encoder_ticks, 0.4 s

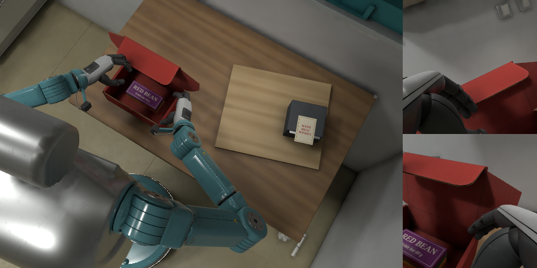R joints 17 49 -54 124 6 -46 88, 390 -105 113, 10 57 -82, 99 -8 7, 86, tips 15 -4 125, 21 98 126, 4 97 126. L joints 15 34 -44 132 0 -54 58, 414 54 197, 32 -44 -84, -90 14 -42, 28, tips 16 -25 124, 21 -68 125, 6 -68 125. Torso joints 406. Base. Camera 34 -368 1328, 25 11 -96, 38 -92 0
2247,2601,1436,3463,2122,1526,3055,86,15,-4,125,21,98,126,4,97,126,2214,2432,1544,3544,2045,1430,2712,28,16,-25,124,21,-68,125,6,-68,125,406,0,0,2048

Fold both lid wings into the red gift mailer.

2254,2778,1487,3526,2240,1607,3076,59,15,10,125,21,81,126,4,80,126,2303,2689,1645,3563,2475,1532,2735,28,16,-25,124,20,-68,125,4,-68,125,406,0,0,2048
